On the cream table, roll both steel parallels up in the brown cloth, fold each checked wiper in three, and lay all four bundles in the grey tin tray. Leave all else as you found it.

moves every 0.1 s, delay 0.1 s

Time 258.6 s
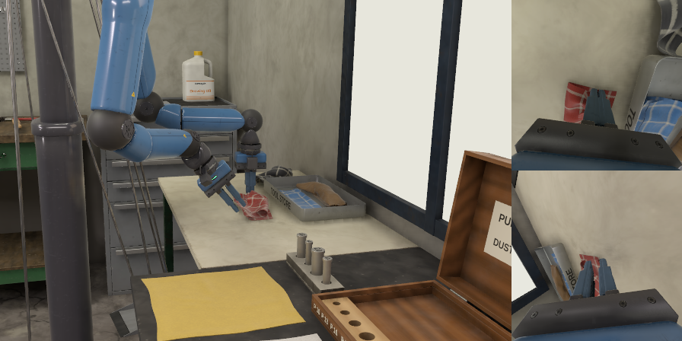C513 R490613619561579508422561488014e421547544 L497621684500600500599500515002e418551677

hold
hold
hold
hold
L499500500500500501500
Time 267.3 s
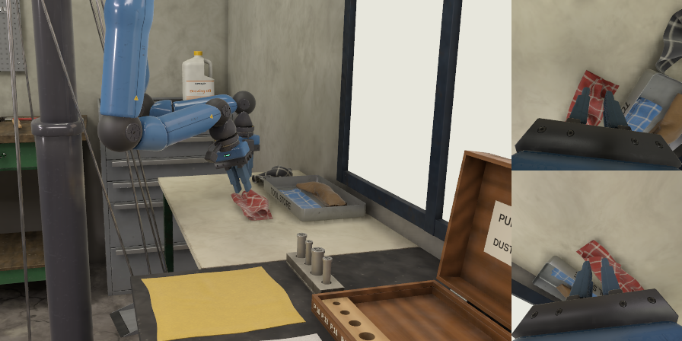C513 R492603626533594511410527534020e423550557 L492607682500600500591500542028e412552676

R493502504500487492500 L501503500500505500500
R493502504500487492500 L501503500500505500500
R494503504501487492500 L500504500500504500500
R495503504501488492497 L500504500500504500500
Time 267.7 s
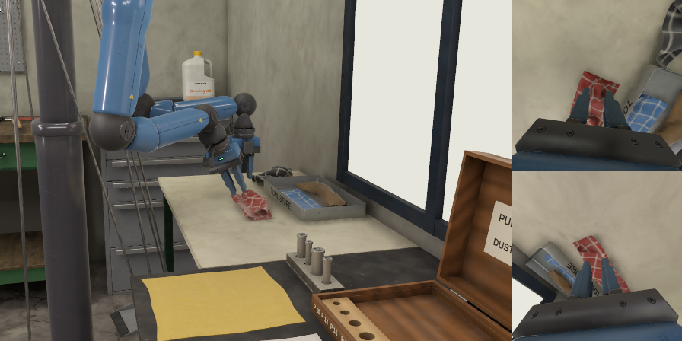C513 R489604628541589519409539515020e420549551 L492608681500600500594500535028e412552676

R496502505500488493500 L501503500500504500500
R496502505500488493497 L501503499500504500500
R497503505500489491500 L501504499500504500500
R498504505500489489500 L501504500500504500500
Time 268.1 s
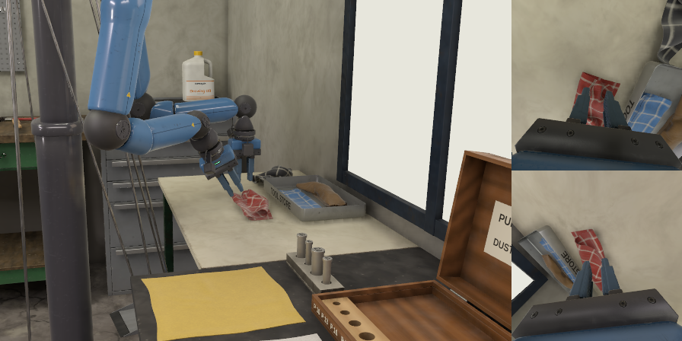C513 R487605630547584527413549498020e419547546 L492610681500600500596500529028e413552676

R498504505500488488500 L501503500500504500500
R498503505501488487500 L501504500500504500500
R498504506501488487500 L501504499500504500500
R498505506500487487500 L501504499500504500500
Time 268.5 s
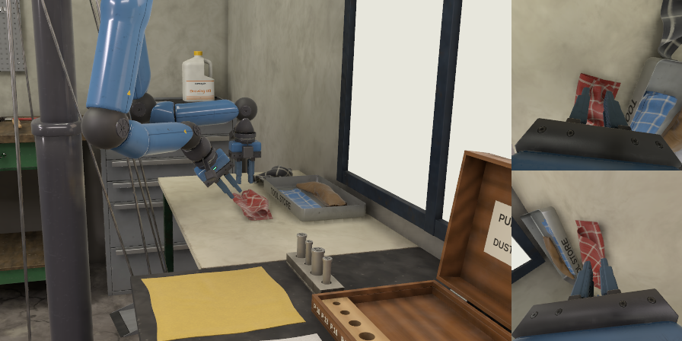C513 R486607633556575536425564483017e419546541 L493612681500600500597500523028e413552676

R498505506500488487500 L501504500500503500500
R498505506500489488500 L501504500500503500500
R498505506500490490500 L501505500500503500500
R497506506500491491500 L501506500500503500500
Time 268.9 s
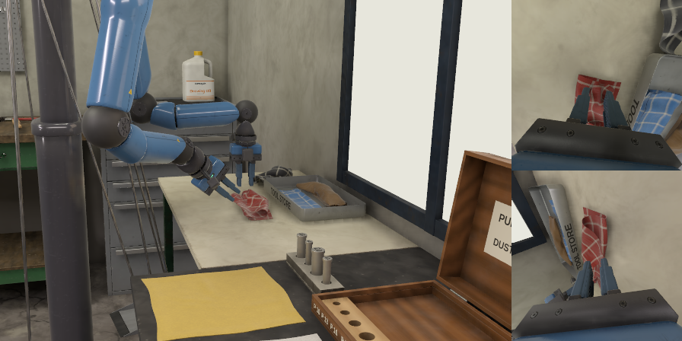C513 R486609635561565545441576472017e420545539 L493614681500600500598500519028e414552676

R498506505500493493500 L500506500
R499506505500495495500 L500506500500501499500
R500507505 L500508500
R502508506 L500509500
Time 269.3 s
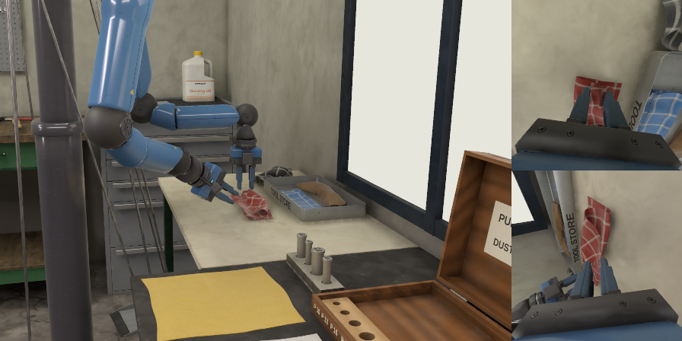C513 R485612638563557553456582464017e421545539 L493617681500600500599500515028e414552676

R505507506500500500500 L500509500
R507506505 L500509500
R505503503 L500505500
L500501500500500500497
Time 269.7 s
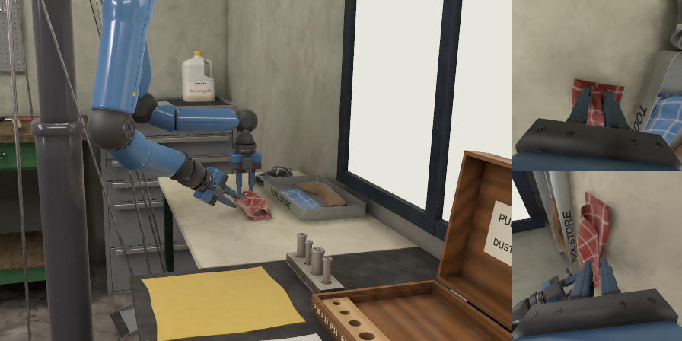C513 R487616641563556554457583464017e422547543 L494621681500600500599500515028e414552676

L500500499500500500508
hold
R500500500
hold
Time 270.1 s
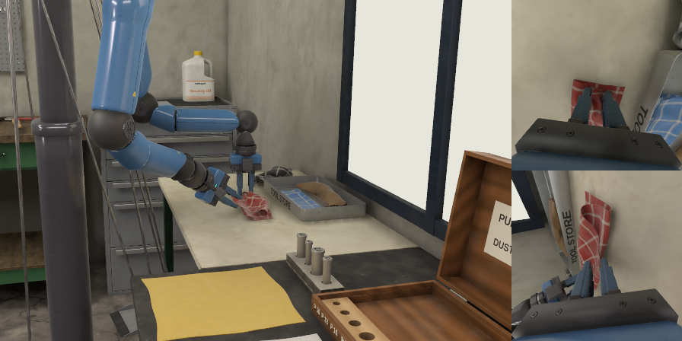C513 R487616641563556554457583464017e422547544 L494622681500600500599500515025e414552676

hold
hold
R502503503
R505506505500500499500
R507506506 L500500501
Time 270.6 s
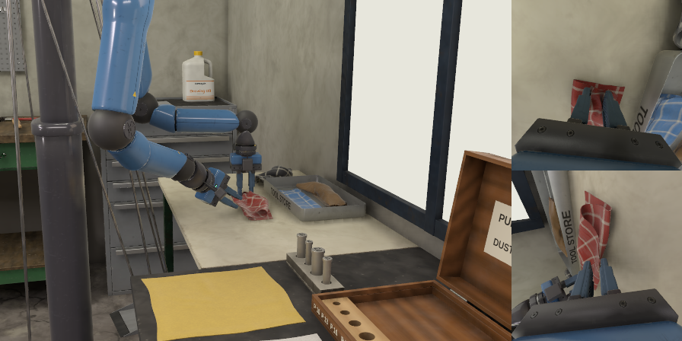C513 R488616641563556554457583464017e422547545 L494621681500600500599500515026e414552676

R506505506 L499500501499500501490
hold
L498499500500500500500
L497499499
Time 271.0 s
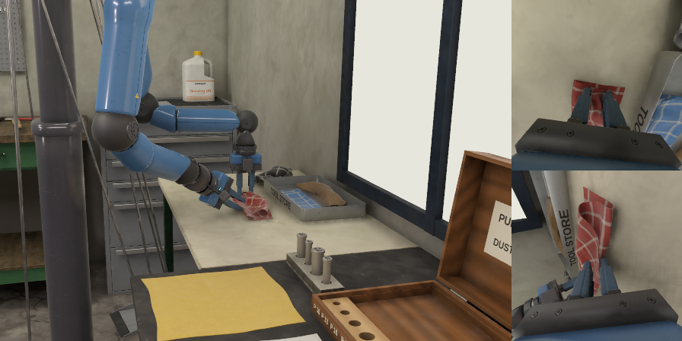C513 R490619643563556554457583464017e423548548 L493622681499600499599501515024e415552676

R500500500500500500483 L496500499500500500492
R500500500 L496500499500500500492
L496500499500500500495
L497500499500500500495
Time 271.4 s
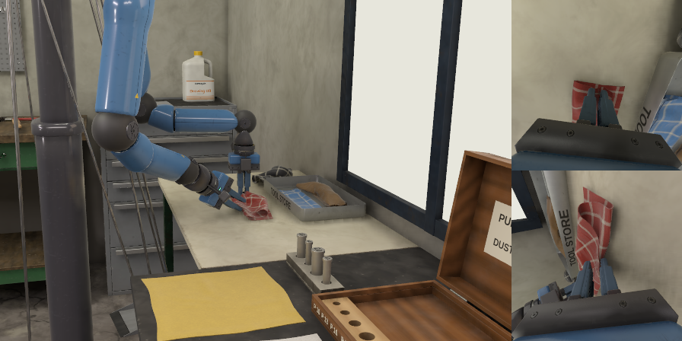C513 R490619643563556554457583464017e423548548 L492621681500600500599500515010e413552676

L497500500
L498500500
hold
hold
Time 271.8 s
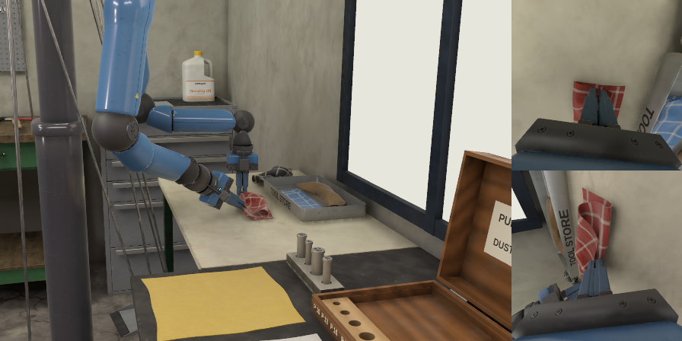C513 R490619643563556554457583464002e423548548 L491621681500600500599500515007e412552676

hold
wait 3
R501497498498499501500 L500498500
R503494497497497503500 L500496500
R504492496496496505500 L501494501
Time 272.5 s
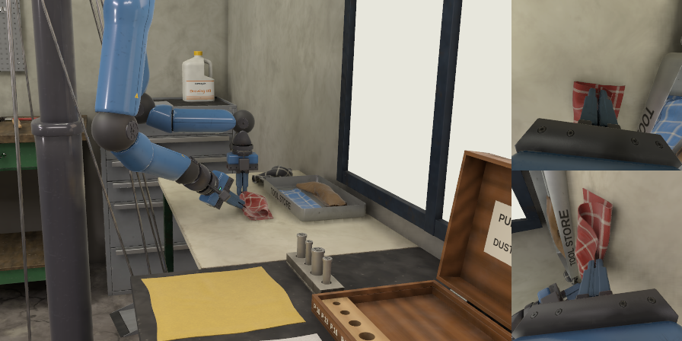C513 R490618643563557553457582463002e422548548 L491621680500600500599500515007e412552676

R504492494495496505500 L501494501
R503493493495495505500 L501494501
R503495493495493505500 L501494501
R504496492495492503500 L502494501500500502500
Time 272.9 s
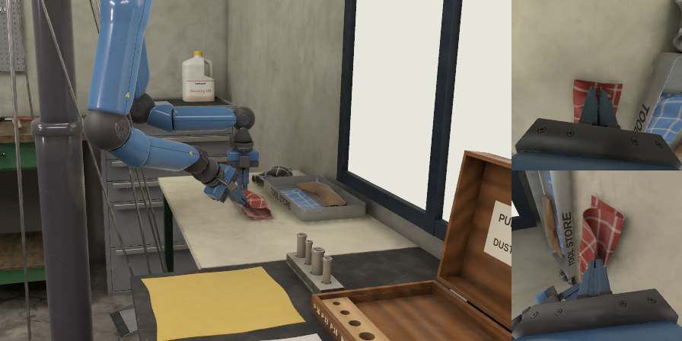C513 R492615640554565553453576455002e418548548 L491619681500600500599500515007e412552676

R504497490496491502500 L503494501499500504500
R505497488497490503500 L502494501499500505500
R505498488497489503500 L502495502499500505500
R504498488497489501500 L502497502498500505500
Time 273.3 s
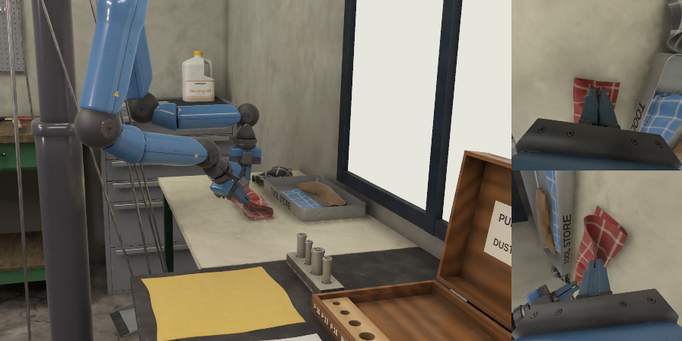C513 R494613636544571556456571444002e412547552 L492616681495600499599505515007e416552676

R503500488498490500500 L501497501498500504500
R502502489500490500500 L500498501499500504500
R502503489502490500500 L501499500499500503500
R503504489502490499500 L501499500499500503500
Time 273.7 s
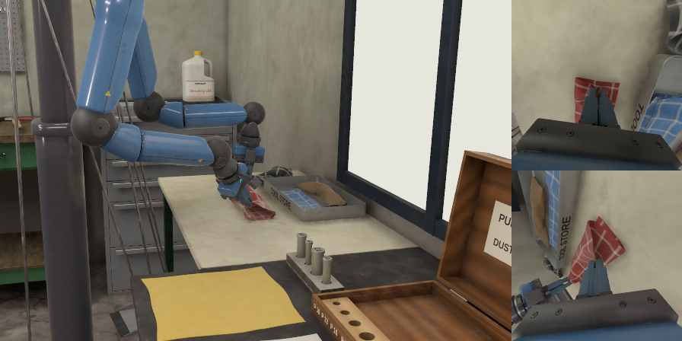C513 R495613631533572561465569437002e409548557 L493615682488599497598512515007e420551677

R503505490501491498500 L500499501499500503500
R502505492501493499500
R501504494501495500500 L500499500500500501500
R500502496500497500500
